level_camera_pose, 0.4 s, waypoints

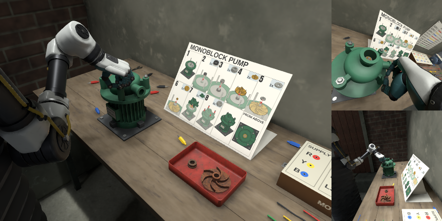R -155 399 714, 0 100 9, 97 -2 23, 2, tips 18 34 106, 19 58 108, 6 45 63, -10 43 56, -22 42 51. Base. Camera 592, -1 57 82, 100 1 0
R461600429500600509597498523002t500500500i500500500m500500500r500500500l500500500 B500500500

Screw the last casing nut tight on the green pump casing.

R462600429500600509545492589014t500492500i499508500m500500506r500499504l500499503
